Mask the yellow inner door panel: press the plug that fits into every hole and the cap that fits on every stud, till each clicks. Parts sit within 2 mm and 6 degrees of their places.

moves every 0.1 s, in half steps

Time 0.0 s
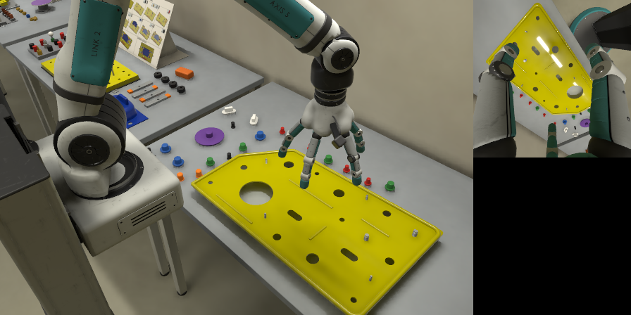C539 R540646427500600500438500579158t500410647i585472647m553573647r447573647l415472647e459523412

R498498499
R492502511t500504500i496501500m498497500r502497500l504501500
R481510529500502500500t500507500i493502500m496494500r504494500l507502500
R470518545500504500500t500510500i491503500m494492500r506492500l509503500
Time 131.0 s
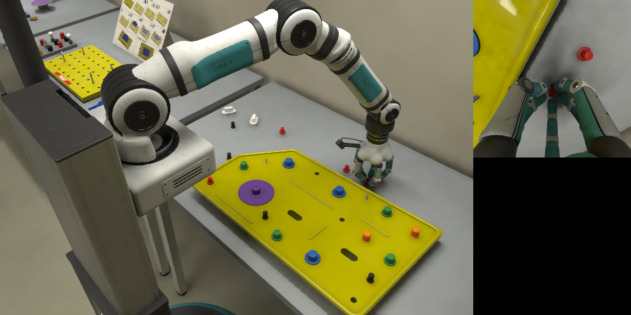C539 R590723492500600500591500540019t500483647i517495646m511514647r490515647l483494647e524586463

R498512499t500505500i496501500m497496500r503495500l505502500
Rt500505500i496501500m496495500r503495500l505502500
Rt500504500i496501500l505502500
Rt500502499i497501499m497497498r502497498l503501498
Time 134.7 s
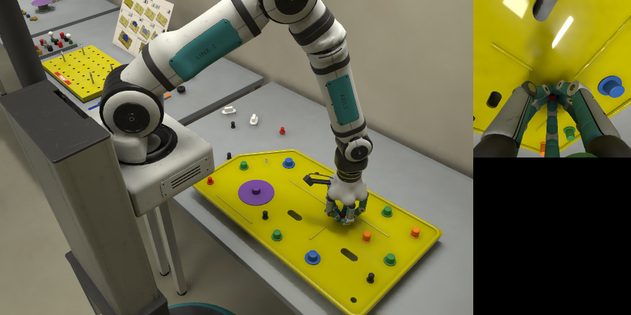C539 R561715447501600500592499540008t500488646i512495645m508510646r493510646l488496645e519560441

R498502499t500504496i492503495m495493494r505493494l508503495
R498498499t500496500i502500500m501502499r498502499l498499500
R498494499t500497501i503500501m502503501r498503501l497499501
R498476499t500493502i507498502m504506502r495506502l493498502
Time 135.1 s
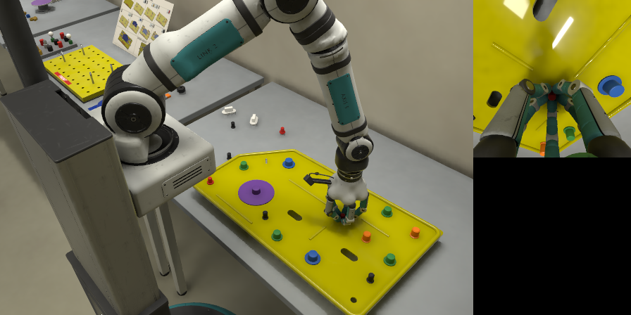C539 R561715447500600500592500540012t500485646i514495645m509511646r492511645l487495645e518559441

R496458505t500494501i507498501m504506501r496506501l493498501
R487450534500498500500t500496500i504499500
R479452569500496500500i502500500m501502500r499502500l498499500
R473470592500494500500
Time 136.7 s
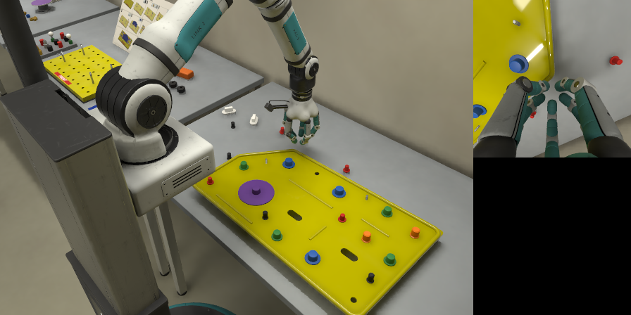C539 R540705524500600499580500560025t500479647i520494646m512517647r488517647l480493647e497559482

R471500603501492498500
R469504602501492498500
R471508601502492501500
R473512595502492501500
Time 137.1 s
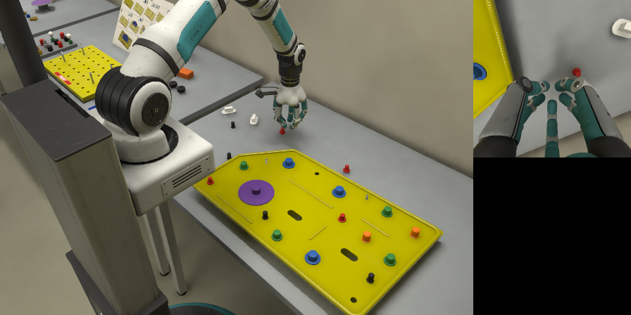C539 R532706550500600499576501565025t500479647i520494646m512517647r488517647l480493647e492567493

R476514584503494500500
R481512563503496500500
R489508538
R496502515
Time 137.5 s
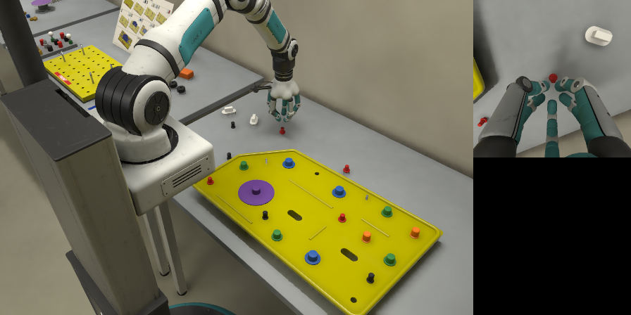C539 R529709562500600500574500567025t500479647i520494646m512517647r488517647l480493647e489576499

hold
hold
R500498497
R498502499
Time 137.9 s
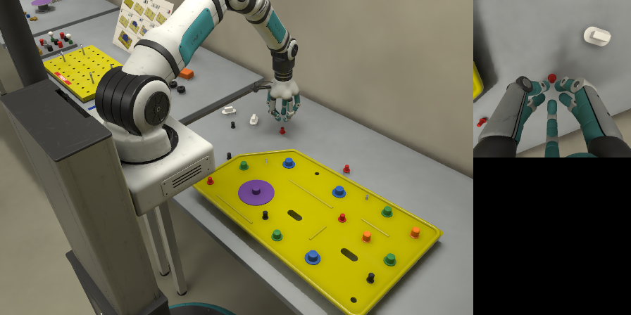C539 R529709563500600500574500567025t500479647i520494646m512517647r488517647l480493647e489576500

R500516497
R500534497
R500550497
R500556497t500502500i499500500m499498500r501499500l501501500
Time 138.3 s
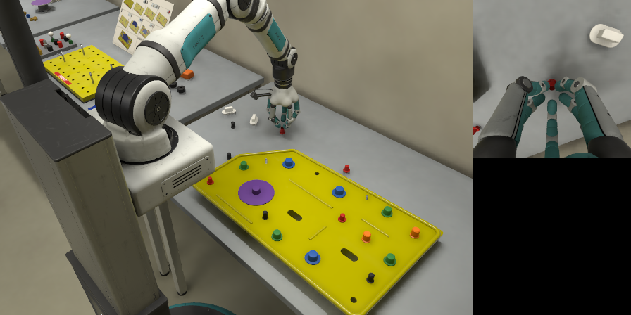C539 R529718563500600500574500567025t500480647i520494646m512517647r488517647l480493647e490582501

R500546497t500505500i495501500m497496500r503496500l504502500
R500530497i492502500m497496500l505502500
R500512497t500505500i495501500m497495500r503496500l505502500
Rt500505500i495502500m496495500r503496500l505502500
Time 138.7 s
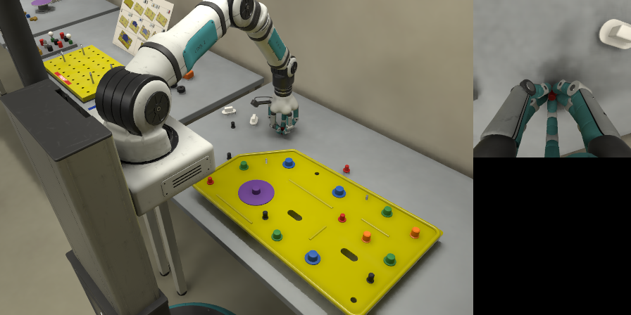C539 R529724563500600500574500567014t500485647i514495647m509512647r491513647l485495647e491587502

Rt500501500i499500500m499498499r501499500l502500500
Rt500505497i492503496m495493495r505493496l508502496
Rt500510494i485505491m491487490r509487491l515505491
Rt500515491i479507486m487483486r512483486l520507486
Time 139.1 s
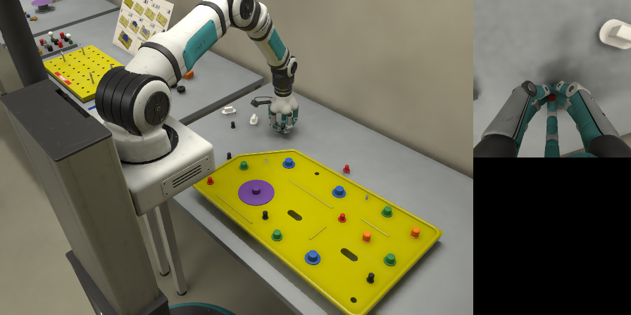C539 R529724563500600500574500567009t500488646i511496646m507510646r493510646l488496646e491587502

R500488497m488484487r512484487
R500470497t500513492
R501442496
R503416490
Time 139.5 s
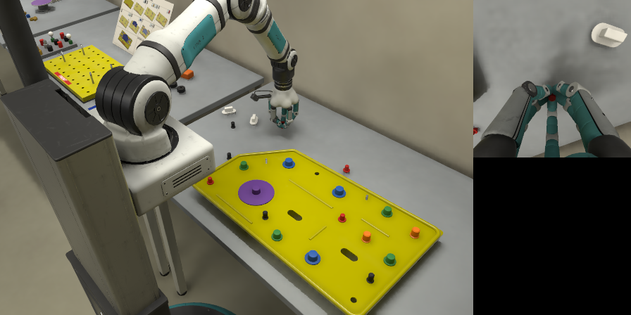C539 R529715562500600500574500567008t500488645i511496646m507510646r493510646l488496646e490582501

R507410470
R516424440
R525450417
R530474405
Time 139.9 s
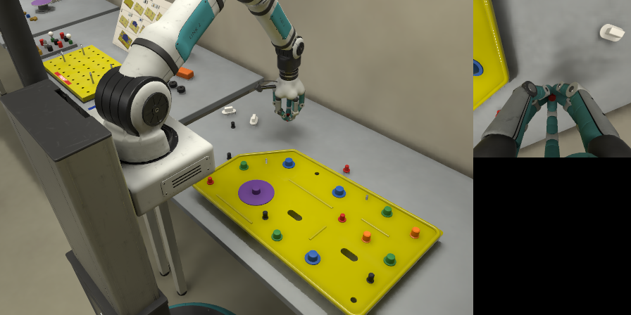C539 R533702549500600501574499567008t500488645i511496646m507510646r493510646l488496646e491566493

R532490399
R532496399
R531498398
R531500398
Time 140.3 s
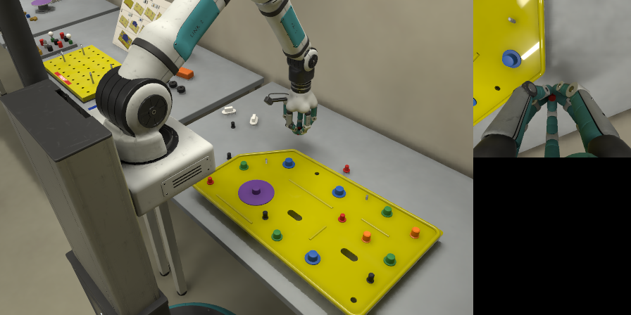C539 R540701527500600501574500567008t500488645i511496646m507510646r493510646l488496646e495558483

R531500398
R531500398
R531500401
R529498407
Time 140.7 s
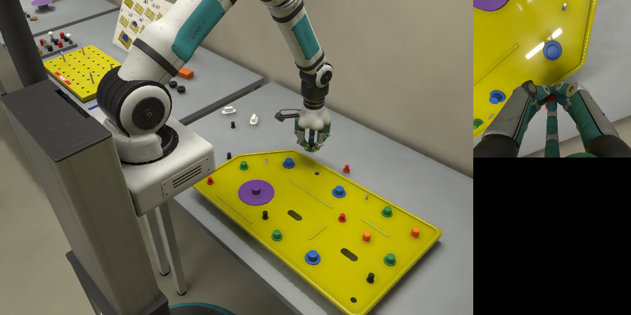C539 R546701508500600501574500567008t500488645i511496646m507510646r493510646l488496646e501554473

R523498420
R517498442
R508500465
R504500485
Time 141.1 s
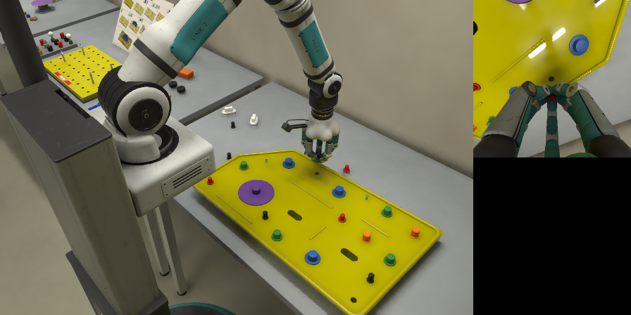C539 R550701495500600501574500567008t500488645i511496646m507510646r493510646l488496646e504552466

Rl519508486
R498498499
hold
R498510499
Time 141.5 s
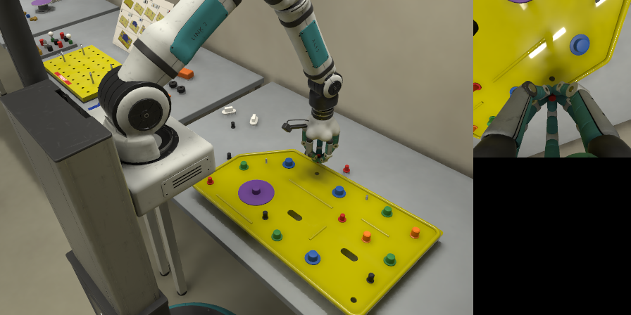C539 R550702495500600500574500567008t500489645i511496646m507510646r493510646l488496646e504552466

R498532499
R498544499
R500542497t500512493m489484488r513483486
R500532497
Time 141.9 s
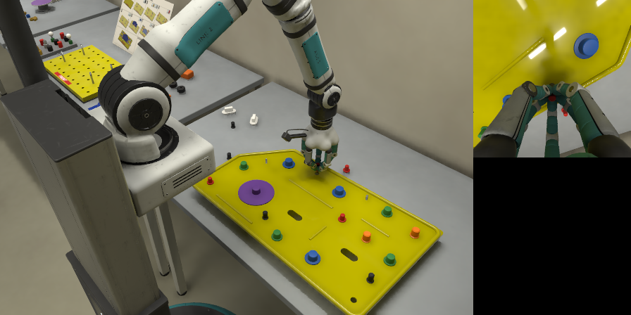C539 R550711495500600500574500567008t500489645i511496646m507510646r493510646l488496646e507558468

R500524497
R498518499
R498516499
R498516499
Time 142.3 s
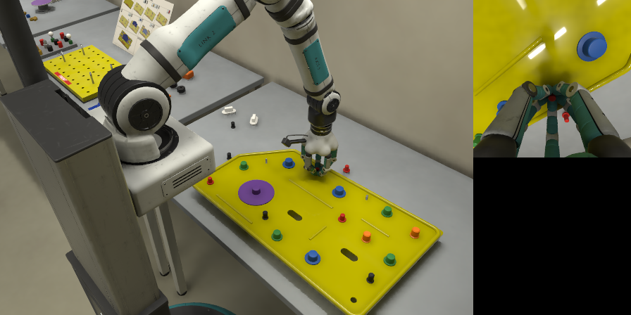C539 R550715495500600500574500567008t500488646i511496646m507510646r493510646l488496646e509562469

R500516497
R498518499t500513492m488483487r512484487l519506487
hold
hold
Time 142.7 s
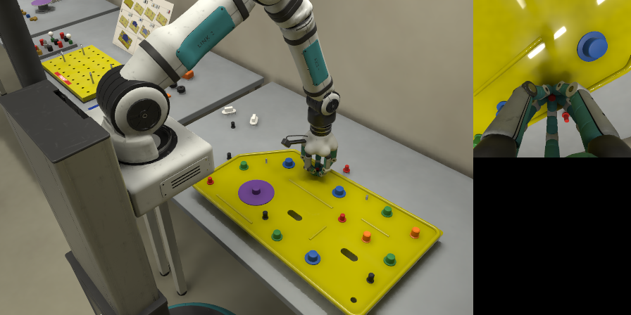C539 R550715495500600500574499567008t500488646i511496646m507510646r493510646l488496646e510562470

R500510497t500511493i482506488m489485488r511486488l517506488
R500502497t500504497i492503494m495493494r505493494l509503494
R500498497t500496500i503499499m501502499r499502499l498500499
R500494497t500497501i503499501m502503501r498502501l498499501
